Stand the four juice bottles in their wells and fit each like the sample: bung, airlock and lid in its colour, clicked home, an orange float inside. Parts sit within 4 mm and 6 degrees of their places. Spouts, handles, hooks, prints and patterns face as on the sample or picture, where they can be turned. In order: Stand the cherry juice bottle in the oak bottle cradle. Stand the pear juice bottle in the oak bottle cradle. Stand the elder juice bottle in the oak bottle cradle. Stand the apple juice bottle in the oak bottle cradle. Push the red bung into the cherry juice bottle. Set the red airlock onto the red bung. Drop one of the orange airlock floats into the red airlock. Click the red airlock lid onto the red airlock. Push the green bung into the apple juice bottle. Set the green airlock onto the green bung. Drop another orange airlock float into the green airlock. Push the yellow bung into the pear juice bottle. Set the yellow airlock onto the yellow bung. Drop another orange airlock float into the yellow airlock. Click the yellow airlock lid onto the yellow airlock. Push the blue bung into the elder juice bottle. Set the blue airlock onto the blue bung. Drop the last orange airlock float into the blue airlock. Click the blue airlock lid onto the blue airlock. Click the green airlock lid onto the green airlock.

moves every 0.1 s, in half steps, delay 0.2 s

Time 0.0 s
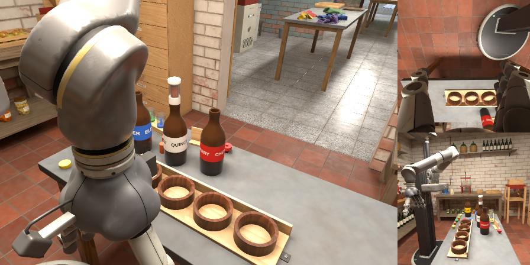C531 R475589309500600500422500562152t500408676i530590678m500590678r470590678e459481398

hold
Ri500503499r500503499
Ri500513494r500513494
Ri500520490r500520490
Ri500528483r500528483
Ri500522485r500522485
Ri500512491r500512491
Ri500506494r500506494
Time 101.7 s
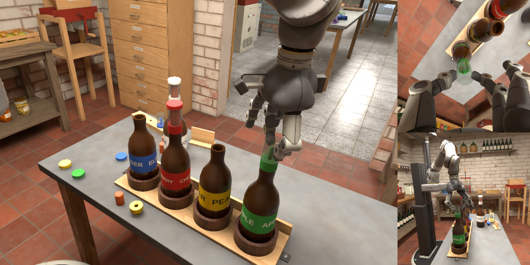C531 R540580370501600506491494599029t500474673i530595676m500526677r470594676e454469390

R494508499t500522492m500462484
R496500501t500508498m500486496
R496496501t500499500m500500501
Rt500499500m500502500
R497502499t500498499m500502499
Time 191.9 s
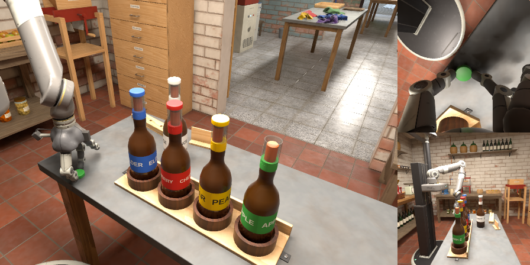C531 R402650431500600501499499600035t500470676i530624657m500528678r470621660e366495464

R500504500t500515495i500492506m500477492r500500499
R500496500t500516495i500492506m500476492r500502499
R500486500t500517495i500493505m500474491r500503498
R504472502
R507464507t500518494i500496502m500472490r500500499
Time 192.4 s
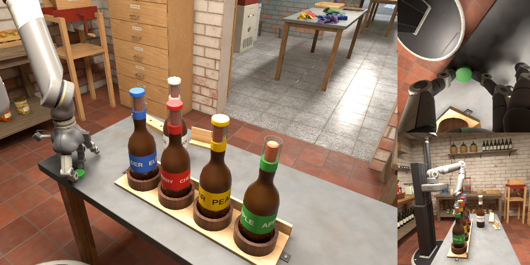C531 R402650432500600502499498600033t500471675i530613666m500527677r470613667e366495464

R515448514e523430477
R522426519t500519493i500497502m500470488r500499501e539402461
R530410519t500520493m500469488r500493504e530390448
R534402518t500521493i500498501m500468487e507396439
R533404516t500522492i500498501m500467486r500499501e505402433
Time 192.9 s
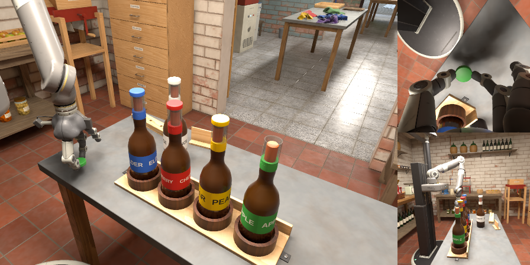C531 R405637435500600502499498600033t500471675i530607670m500527677r470615665e371479458

R532412512e518408427
R537416508t500523491i500498501m500465485r500508495e523416424
R539418507
R538418506t500524491i500498501m500463484r500501499
R542414501t500525491i500498501m500462483
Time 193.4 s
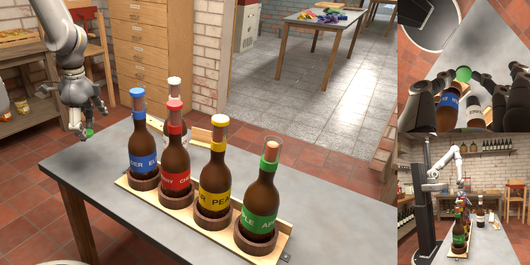C531 R413614438500600502499498600032t500471675i530605671m500527677r470610669e375452439

R551408497t500525490i500498502m500461482r500498501e473458443
R557408488t500526490i500497502m500460482r500496502e478464447
R561410483t500527489m500459480r500495503e489468449
R566416476m500458480r500494504e500474454
R572422470t500528488i500498501m500457479r500493504e507480461
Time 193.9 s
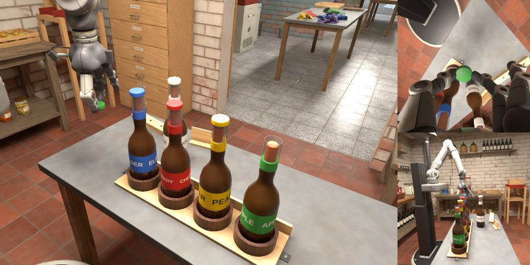C531 R427587437500600502499498600032t500471675i530602673m500527677r470610669e370438422

R576430465e516484470
R578438459t500529488i500497501m500455478r500497501e524488479
R582448454t500530488m500454477r500497501e533494487
R586456449t500531487i500498501m500454476r500496502e539498497
R589464442i500498501m500453475r500495502e545504506
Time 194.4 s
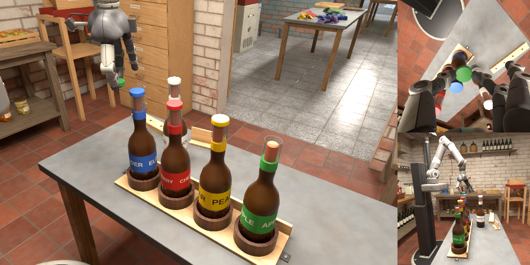C531 R447566428500600502499498600032t500472675i530599675m500527677r470601673e374432410

R588474440499500498500e552508513
R589482439e559514515
R590488436e567520517
R590496436t500531486i500499500r500499501e573524515
R588500437e578528515
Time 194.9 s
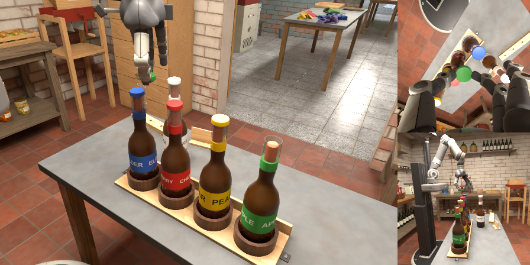C531 R471557412500600502499498600032t500472675i530596676m500527677r470596676e389434411

R591504438e582532510
R591508438e584536503
R591512438e585540497
R590514441e586544492
R591516442e585546486
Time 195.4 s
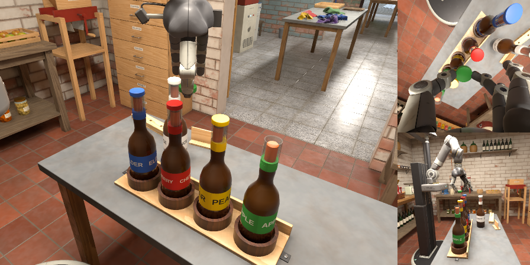C531 R496557395499600502499498600032t500472675i530595676m500527677r470595676e412442414

R593518444e583550480
R592520447e581554474
R591520450e578558469
R583520458e568554468
R571518466e557548470
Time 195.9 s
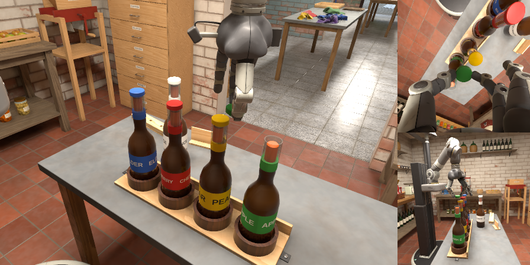C531 R522562379499600502499498600032t500472675i530595676m500527677r470595676e436457409

R550514481
R529510490
R513504498
R506500501
hold
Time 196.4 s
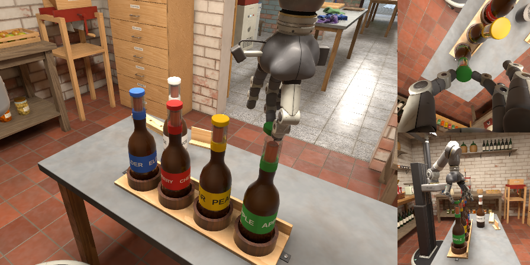C531 R538567370499600502499498600032t500472675i530595676m500527677r470595676e450469402

hold
hold
R500506500
R501516502
R501520502
R500518500
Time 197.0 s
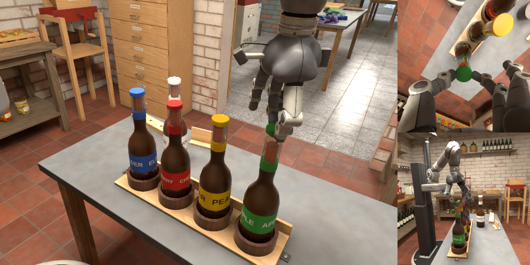C531 R539568370500600502499498600032t500472675i530595676m500527677r470595676e451469402

R499516498
R500518500
R500522500
R500530500
R500540500
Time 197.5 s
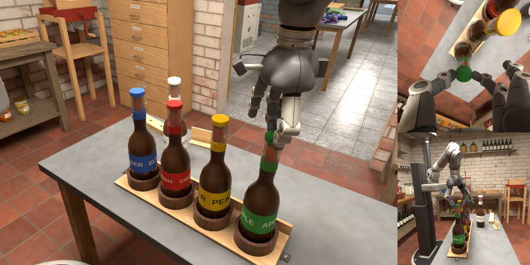C531 R539572371501600502499498600032t500472675i530595676m500527677r470595676e452471402

R501546502
hold
hold
hold
R502526503
R504510502t500523492m500462485e502510506
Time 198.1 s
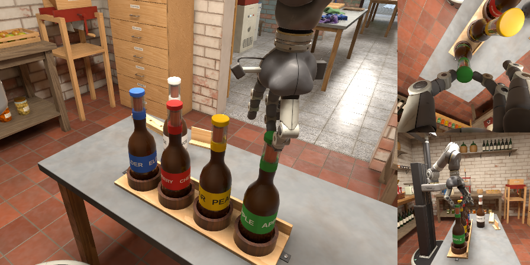C531 R539573370502600502499498600032t500473673i530595676m500528676r470595676e452471402

R503502501t500508498m500486497
R501494502t500500499m500500501
R500496500t500499499m500502500
Rt500502499m500499499
R500488500t500501499m500500499
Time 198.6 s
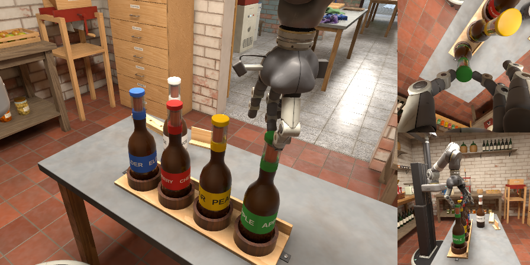C531 R539572371500600502499498600034t500471674i530595676m500529677r470595676e452472402

R498474501t500494500i500505498m500505500r500505497
R493452500t500484502i500515492m500514501r500517491
R487436499i500517491m500513501r500520488
R472426498i500516490r500516490
R454430497i500514490m500503501r500514490e457450508
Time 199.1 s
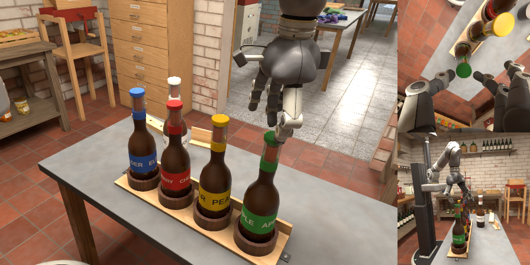C531 R539567371500600502499498600045t500466674i530600674m500535677r470600674e450468402

R443448498i500512491r500511492
R440468497i500509493
R452484497i500505496r500503497
R466494497r500502498
R483500500r500503497
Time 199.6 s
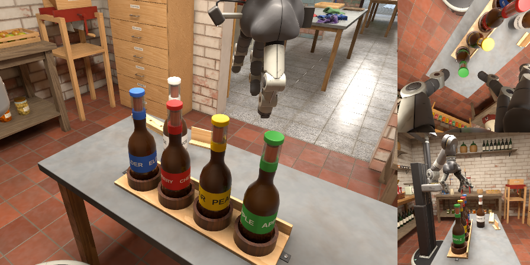C531 R527551370501600502499498600065t500455676i530622659m500543678r470623659e437455403

R496502501i500501499r500504496
Rr500504496
hold
Rr500505496
hold
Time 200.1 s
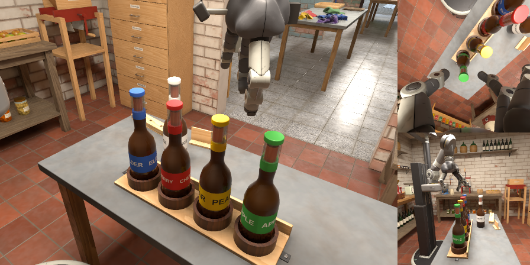C531 R522550369500600502499498600065t500455676i530624657m500543678r470622660e434452403

Rr500503497
hold
hold
hold
hold
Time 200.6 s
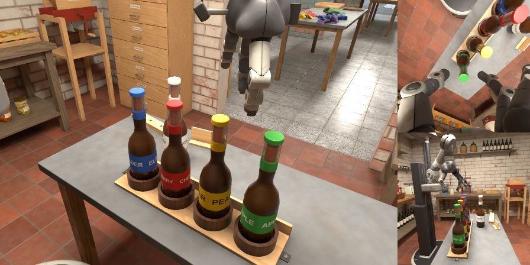C531 R522550369500600502499498600065t500455676i530625657m500543678r470625656e434452403

hold
hold
hold
hold
hold
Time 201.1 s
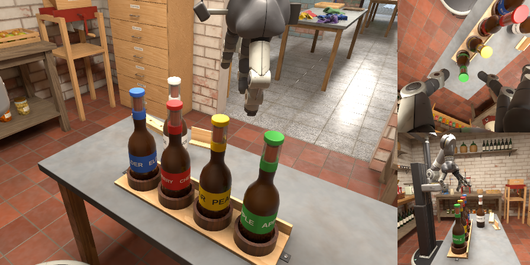C531 R522550369500600502499498600065t500455676i530625657m500543678r470625656e434452403

done
